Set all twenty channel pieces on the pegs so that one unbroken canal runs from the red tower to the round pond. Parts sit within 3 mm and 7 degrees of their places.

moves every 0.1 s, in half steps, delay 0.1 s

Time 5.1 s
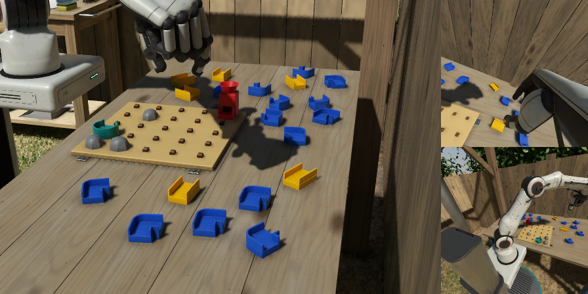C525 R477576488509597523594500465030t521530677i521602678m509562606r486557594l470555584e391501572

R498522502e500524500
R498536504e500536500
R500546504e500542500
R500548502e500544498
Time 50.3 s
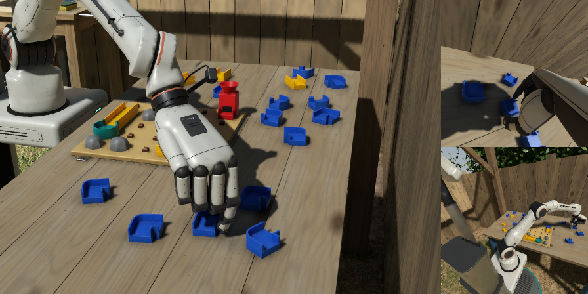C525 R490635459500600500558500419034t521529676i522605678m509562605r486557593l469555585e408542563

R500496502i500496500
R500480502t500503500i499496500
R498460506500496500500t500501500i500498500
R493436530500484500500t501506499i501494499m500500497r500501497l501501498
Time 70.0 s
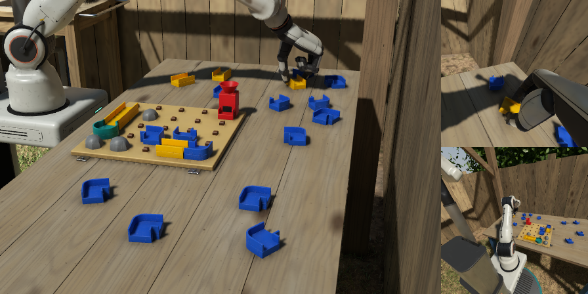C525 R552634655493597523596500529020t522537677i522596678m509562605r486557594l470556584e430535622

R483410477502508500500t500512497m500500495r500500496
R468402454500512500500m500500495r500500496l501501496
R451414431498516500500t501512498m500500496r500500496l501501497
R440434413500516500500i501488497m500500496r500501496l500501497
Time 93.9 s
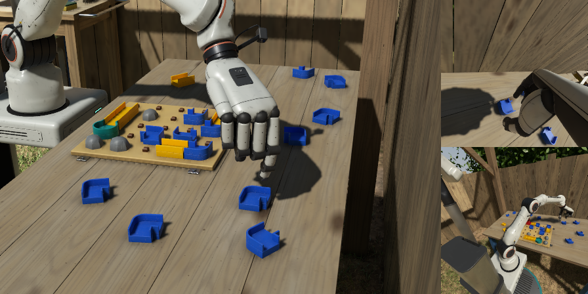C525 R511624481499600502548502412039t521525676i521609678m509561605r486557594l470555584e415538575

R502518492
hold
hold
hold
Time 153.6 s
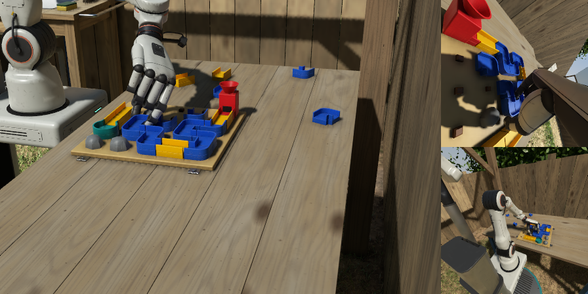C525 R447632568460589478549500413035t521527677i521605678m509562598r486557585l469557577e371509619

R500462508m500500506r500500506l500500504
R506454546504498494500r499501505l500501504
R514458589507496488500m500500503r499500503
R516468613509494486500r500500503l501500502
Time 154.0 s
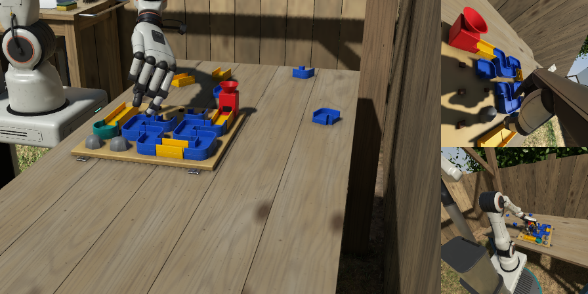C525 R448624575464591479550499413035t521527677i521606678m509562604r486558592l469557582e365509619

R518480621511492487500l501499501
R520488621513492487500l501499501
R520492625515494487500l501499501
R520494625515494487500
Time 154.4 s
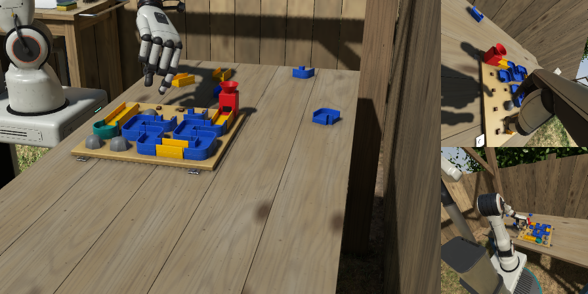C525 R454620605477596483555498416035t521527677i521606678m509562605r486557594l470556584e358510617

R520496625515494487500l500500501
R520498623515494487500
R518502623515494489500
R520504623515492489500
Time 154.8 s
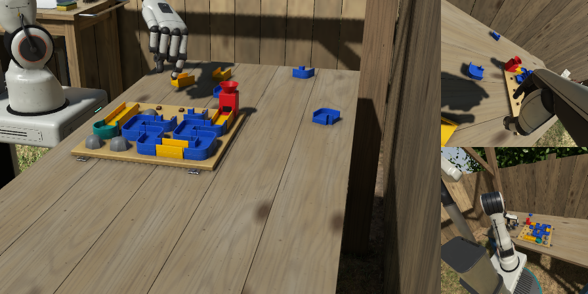C525 R459620629487598488558498419035t521527677i521606678m509562605r486557594l470556584e361510616

R520506623515492487500
R520510621517492487500
R518516611515494489500
R510526573510496493500
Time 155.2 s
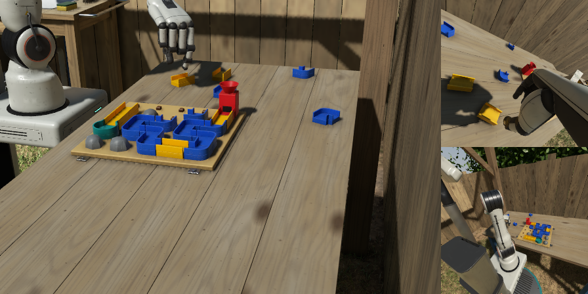C525 R464622658498600497563499422035t521527677i521606678m509562605r486557594l470556585e371510623

R504532532508498496500
R502522508506498498500
hold
hold
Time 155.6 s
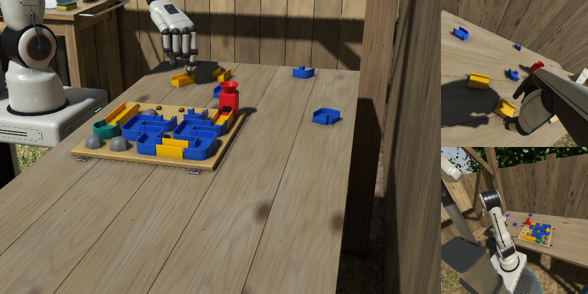C525 R465626663500600499564500423035t521527677i521606678m509562605r486557594l470556585e374510626

hold
hold
R502510498t500502500i500499500
R504522496t501506499i501495499m500500499r500500498l501500499
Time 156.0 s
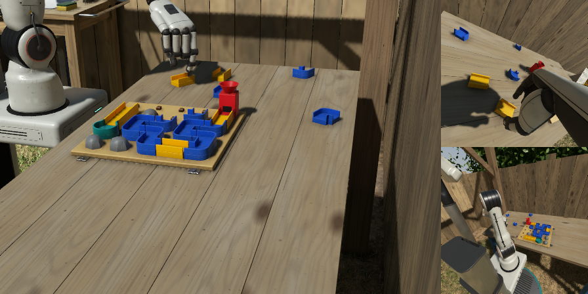C525 R465627663500600500564500423035t521527677i521606678m509562605r486557594l470556585e374510625

R502530496500498500500t500502500i500498500m500500501r499500500l501500500
R500530496t500502500i500498500m499500500
R500522498t500506499i500494499m500500497r500500498l500500498
R500514500t500501500i500499500m500500501r501500500l500499500
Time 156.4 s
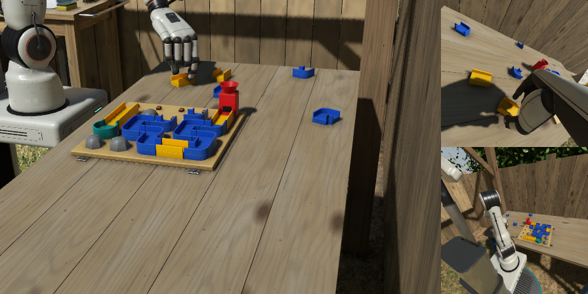C525 R466633662500600500564500423028t521532676i522601678m509562604r486557593l470556584e377510628

Rt500498501m500500502r500500501l500500501
R498500498
hold
hold
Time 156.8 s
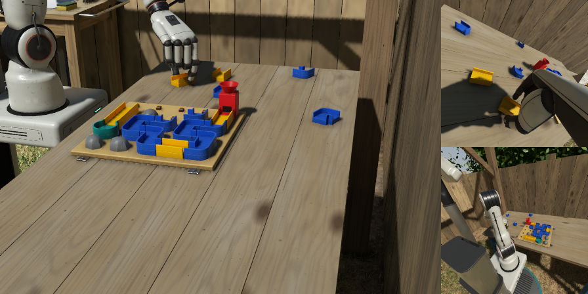C525 R466634663500600500564500423030t521530677i522602678m509562605r486557594l470556585e377510629

R500500498t500504499i500498500
R500502498t500507499i500496500
Rt500506500i500496500
R498502498i500496500
Rt500503500i499496500
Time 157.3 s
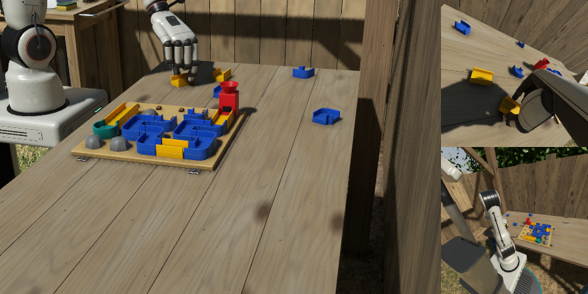C525 R466635663500600500564500423023t521536676i522599678m509562605r486557594l470556585e378510629

R498498498t500504500i499496500
R498480500t500504500i500495500
R498460494500502500500t500503499i501496499m500500499r500500499l500500499
R494438470500516500500t500507498i501491498m500500496r500500496l501500496
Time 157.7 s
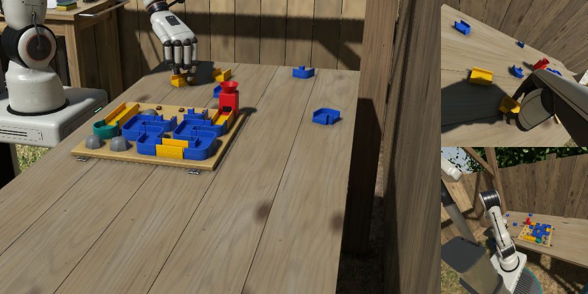C525 R466632662500600500564500423019t521539677i521597679m509562605r486557594l470556585e376510627

R489426439500532500500t501512497i502488497m500499495r500500496
R483440407500542500500i501489497m500500495r500500496l501501496
R478464385500550500500t501513497i501488497m500500495r500500496l501501496
R476482377500552502500m500500496r500501496
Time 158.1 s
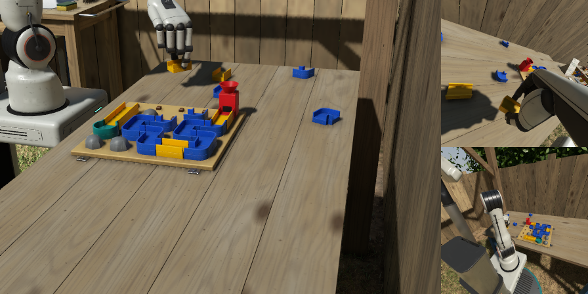C525 R464620650500600500547500412018t521539676i522595678m509561600r486557590l470556580e369509621

R474488373498552502500m500500496r500501496l500501497
R474494371496554502500m500500496r500501496l500501497
R474500371496554502500m500500496r500501496l500501497
R476508375496552502500m500500496r500501496l500501497
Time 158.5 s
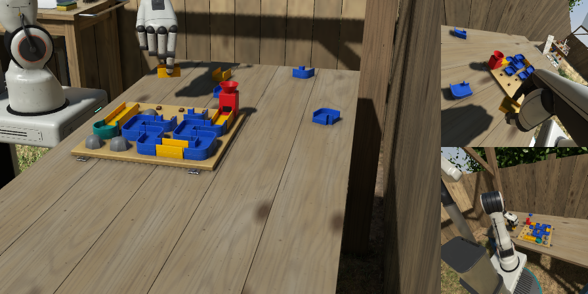C525 R457617620500600502505502400018t521539676i521595678m509562594r486558584l470558575e363509618

R478516385496548500500
R484526423496532500500m500502498r499502498l500501498
R492532464496516502500
R499522490
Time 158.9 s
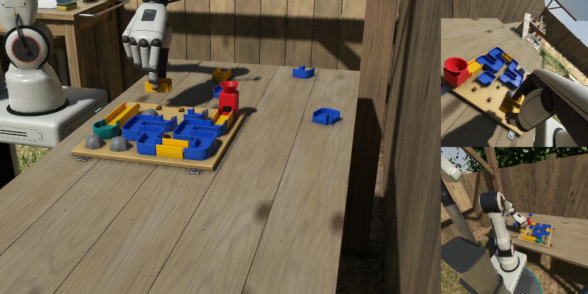C525 R454620601500600502478502403018t521539676i521595678m509562590r486559580l469559573e364509619

R498508496
hold
hold
hold
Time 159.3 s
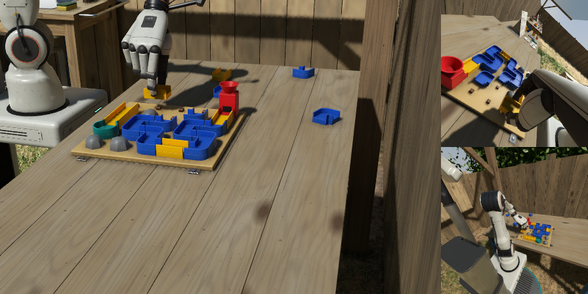C525 R453623600500600500475500403019t521539676i521595678m509564590r486560580l469559572e367509619

hold
hold
R500506500
R500516502500498500500
R500524500
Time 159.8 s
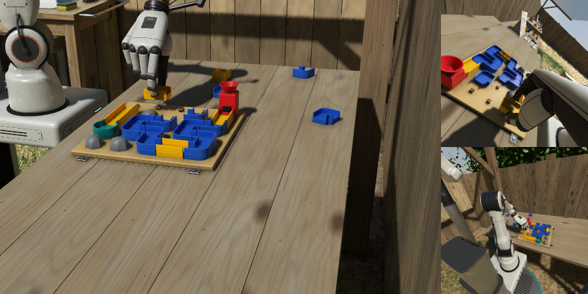C525 R453624600500600500475500403019t521539676i521595678m509564590r486560580l469559572e367509619

R500528500
R500526500
R500522500
R498516498
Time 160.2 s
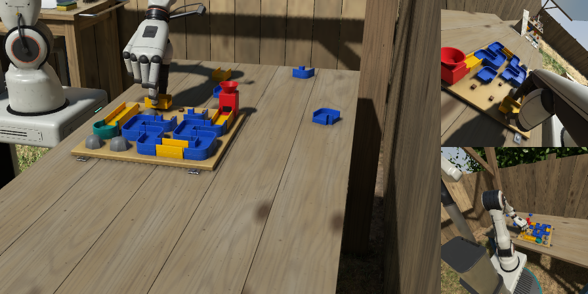C525 R453630600499600500476500403019t521539676i521595678m509564590r486560580l469559572e371509620

R498512498
hold
R500502500
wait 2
Rt501509498i502491498m500500499r500501499
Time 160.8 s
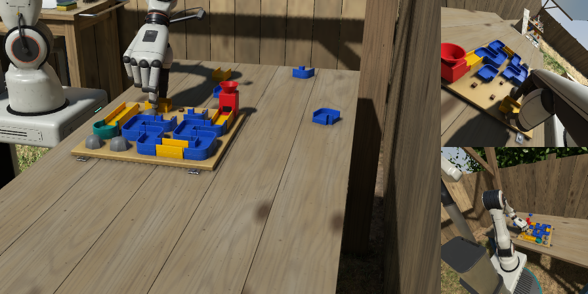C525 R453632600500600500476500403019t521539676i522595678m509564589r486560579l469559572e372509620

Rt500503499i500497499m500500499
Rt500499500i500501500m500500501r500499500
Rt500499500i500501500m500500501r500499500
Rt500498500i500501500
Rt500498500i500502500
Rt500498500
Rt500498500m500499502r500500502l500499502
R500496498t500498500m500499508r500499505
R500480498m500498510l501497507
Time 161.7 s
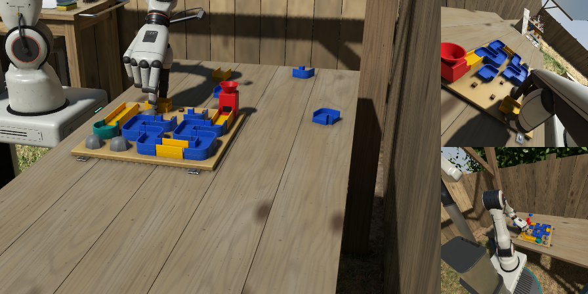C525 R453632600499600500476500403025t521535676i521599678m509563592r486559581l468559573e372509620

R502464504500496500500m500500509r500498509l501499504
R516456535500480500500m500500503l501498507
R535456570500460500500m500500503r500499506l501499506
R548466591500450500500m499500503r500500503l501498504
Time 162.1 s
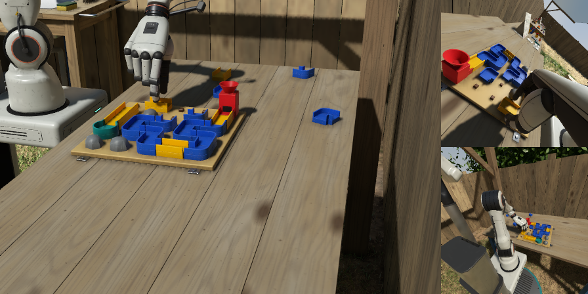C525 R455626603500600500483500402025t521534676i521600678m509562601r486557590l469556579e369509620

R553478599500448500500r500500502l501500502
R555488603502448498500m500501503
R553492603502446498500r500500501
R555494603502446498500l500500501
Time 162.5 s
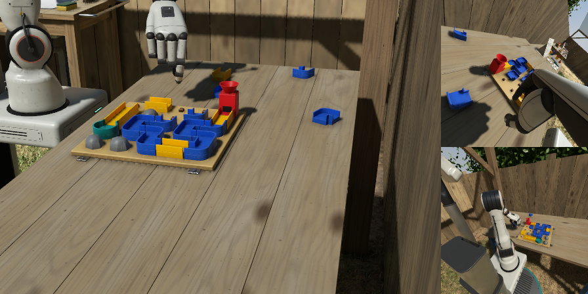C525 R468620627500600499526499403025t521534676i521600678m509562605r486557593l470555584e371509621

R555494603504446500500
R555498603504446500500
R555500603504446498500
R555502603504446498500
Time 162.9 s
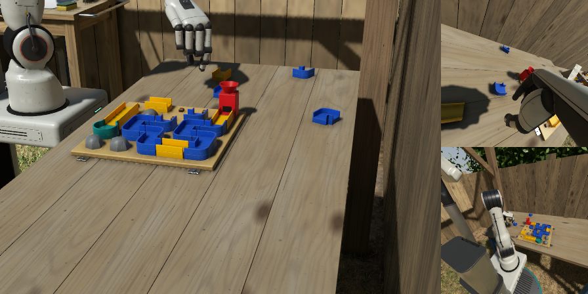C525 R480620649499600498562500421025t521534676i521600678m509562606r486557594l470555585e378510626

R555504601504446498500
R553510599504448498500
R550516591504452496500
R531524558504468496500
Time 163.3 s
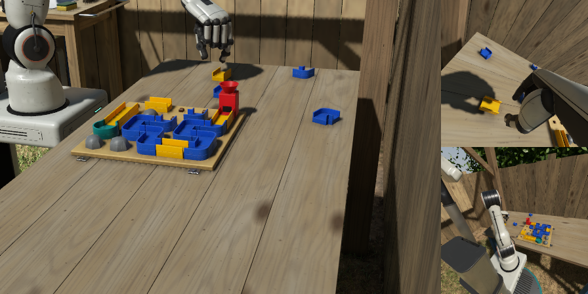C525 R492622671499600499587501451025t521534676i521600678m509562606r486557594l470555585e386512632

R513528523504484498500
R502518504
hold
hold
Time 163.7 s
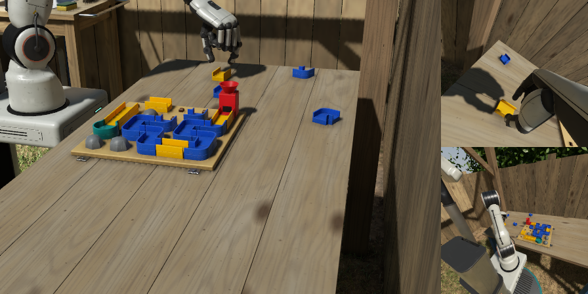C525 R496626677499600499592501462025t521534676i521600678m509562606r486557594l470555585e388513634

hold
hold
R500512496500502498500t501496500i500502500
R502524496
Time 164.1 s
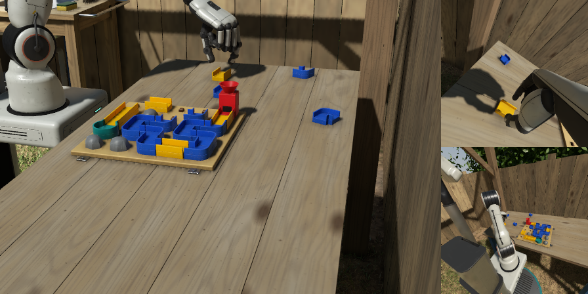C525 R496626677500600500592500461026t521534676i521600678m509562606r486557594l470555585e388513634

R502530498500502500500i500502500
R500530498
R498524498
R498514498
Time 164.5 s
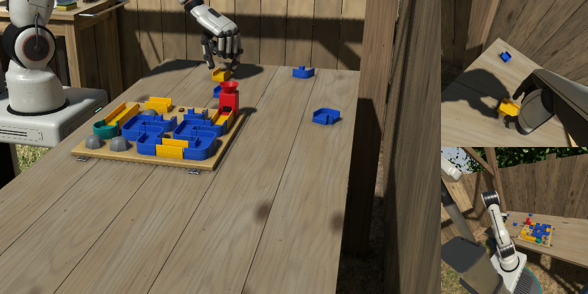C525 R496632676500600500592500460031t522530676i522602678m509562606r486557594l470555585e391514635

R498504498
hold
hold
hold
hold
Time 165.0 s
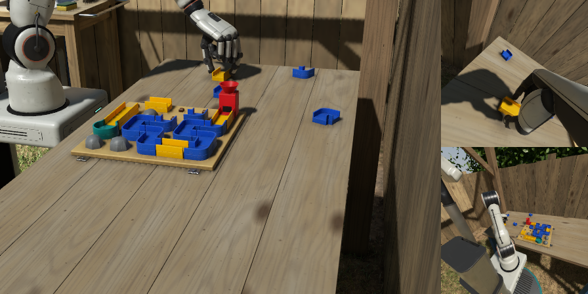C525 R496635676500600500592500460031t522530676i522602678m509562606r486557594l470555585e391514636

R500500500t500505500i500496500
hold
R498502498i500496500
Rt499503500i499496500
R498502498t499503500i499496500
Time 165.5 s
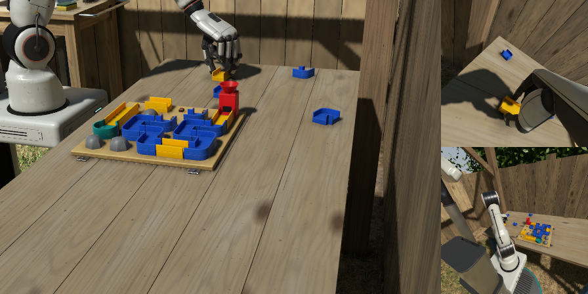C525 R496635676500600500592500460024t522535676i522598678m509562606r486557594l470555585e391514636

R500498498t500503500i500495500
R498480498t500499500i500499500
R496460494500496500500t501503499i501496499m500500499r500500499l500500499
R489436471500478500500t501509498i501491498m500499495r500500496l501500496
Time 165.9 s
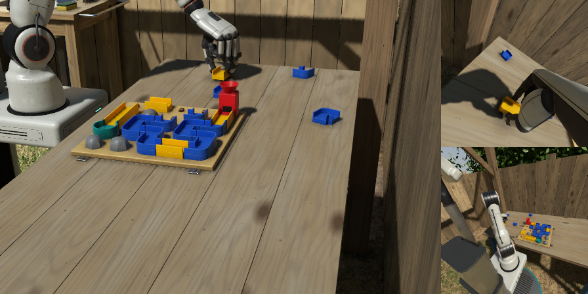C525 R496633676500600500592500460022t521536676i521596678m509562606r486557594l470555585e391514636

R481428445500460500500t501513497i501488497
R477444433500456500500m500500495r500500496l501501496
R477472435500462500500m500500495r500500496l501501496
R479484437500464500500m500500496r500500496
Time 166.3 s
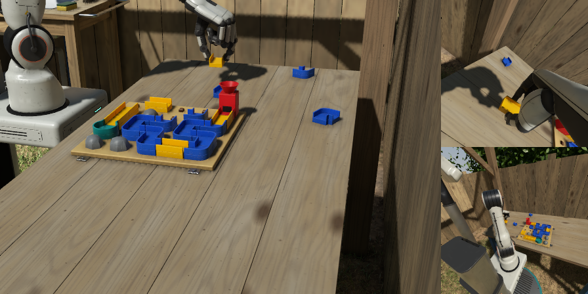C525 R492620664500600500600500490019t522538676i521594678m509562599r486557588l470556579e374510623

R481486443500468500500m500500496r500501496l500501497
R484490451500472500500m500500496r500501496l500501497
R486492455500474500500m500500496r499501496l500501497
R486494457500476500500m500500496r499501497l500501497
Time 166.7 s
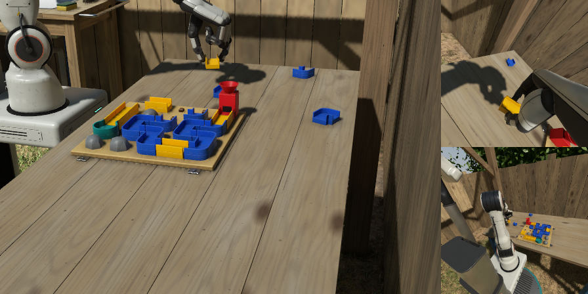C525 R488618653500600500599500513019t522538676i521594678m510562593r486557583l470558575e366509619

R486494457500476502500
R484496459498476502500m500502498r500502498l500501498
R486496459498476500500
R486496457500476500500
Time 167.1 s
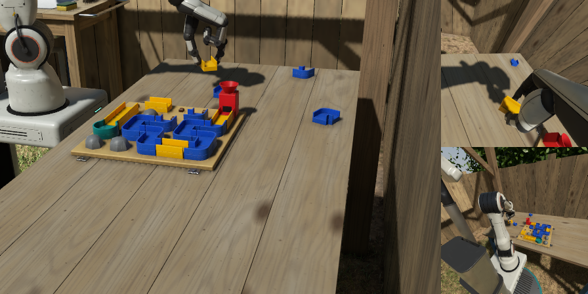C525 R485618645500600500596500528019t522538676i521594678m510563590r486559580l469559573e363509619

R484496453500472500500m500501499r499502499
R482496451500470502500
R483498447500468502500
R481500439500464502500
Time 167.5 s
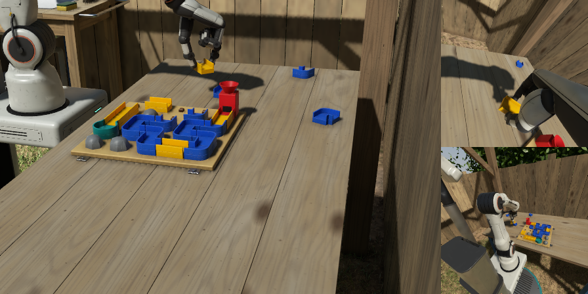C525 R482617634500600500586500551020t522538676i521594678m510564589r485561580l469559572e362509620

R477500433498460500500
R474500423498454500500
R470502410500448504500
R469506402498444504500
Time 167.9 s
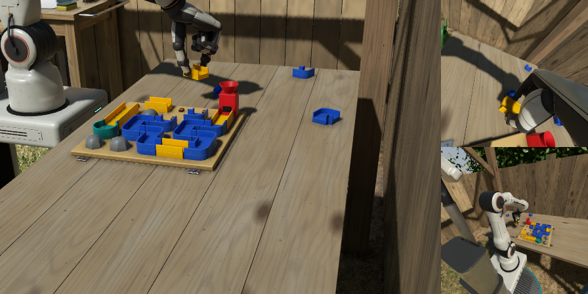C525 R476616617502600500564499577020t522538676i521594678m510565589r485561580l469559572e369509618

R465512396498438504500
R463520394498436506500
R476528425498456506500
R488534465498480506500
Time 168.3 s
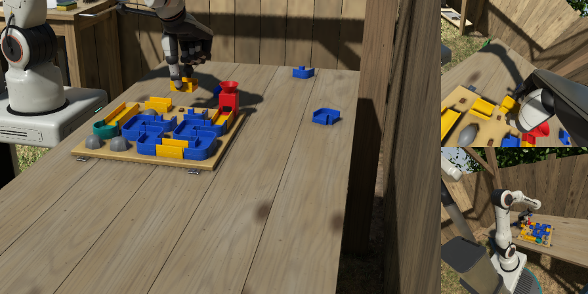C525 R470620597503600501528498596020t522538676i521594678m510564589r485561580l469559572e383511610

R494522492498492506500
R498508498
hold
hold
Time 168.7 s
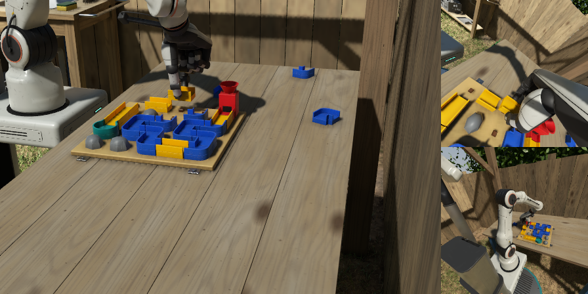C525 R469623596500600501525499597020t522538676i521594678m510564589r485561580l469559572e386512608

R496498500498500500500
hold
R498500500
hold
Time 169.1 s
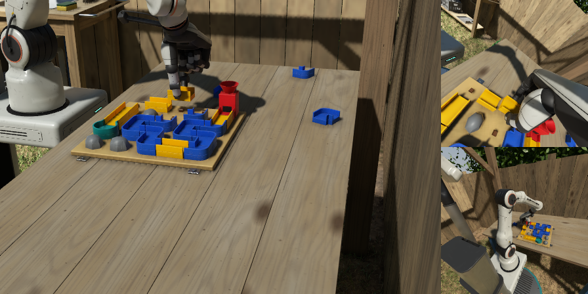C525 R469623596500600500525500597020t522538676i521594678m510564589r485561580l469559572e386512608

hold
hold
R498504500t499511498
R498512498
R498522500
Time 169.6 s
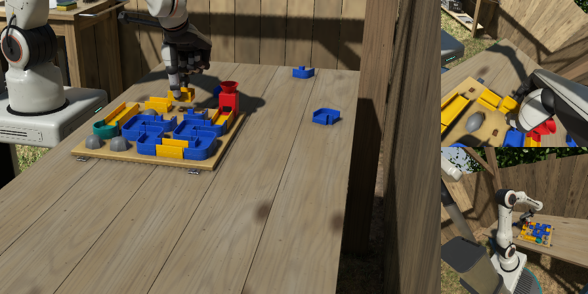C525 R469624596500600500525500597020t521538676i521594678m510564589r485561580l469559572e386512608

R498526500
R498526500
R496522500
R498518500
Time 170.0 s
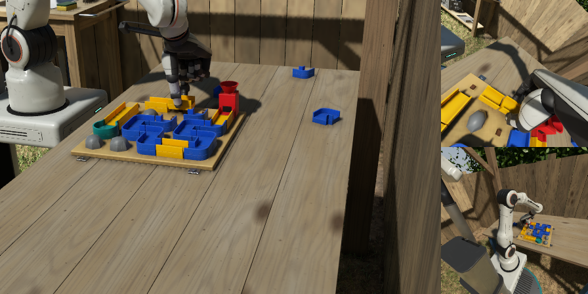C525 R469630596500600500525500597020t520538676i521594678m510564589r485561580l469559572e389513607

R498512500
R498506500
Rt502511498
hold
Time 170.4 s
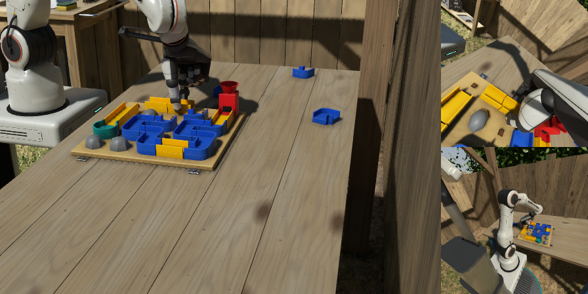C525 R469632596500600500525500597020t520538676i521594678m510564589r485561580l469559572e389513606

hold
R500502500t500506499i501494499
Rt499500500i500499500
Rt500499500i500501500
R498500500t500499500i500502500
R498498500t500498500i500502500
R498494500t500497500i500503500
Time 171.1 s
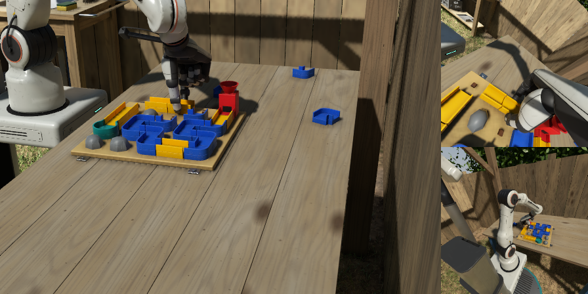C525 R469632596500600500525500597023t521536676i521596678m510564589r485561580l469559572e389513606

R500478500t500496500i500505500m500498506r500500504l501498505
R506462504500498500500m499497510r500499506l500498505
R532456534500496494500m499497511r501495506l501498508
R563462563499492490500m499500508r500498507
